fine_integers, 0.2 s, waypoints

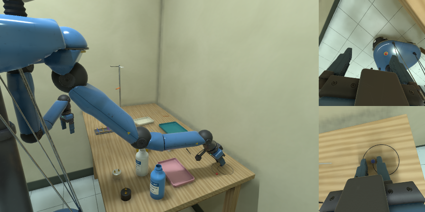R 630 -652 36, 53 -30 -79, -50 -87 0, 25. L 338 351 24, 0 0 -100, 0 -100 0, 94. Base. Camera -264 -825 631, 79 52 -32, 56 -82 4
63049,-65224,3614,27278,-7295,9402,2504,33849,35128,2380,-31408,3,-7,9400,0,0,0

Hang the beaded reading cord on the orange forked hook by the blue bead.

63729,-65808,2505,27253,-7297,9411,2504,33856,35148,2355,-31409,3,-8,9400,3,3,0
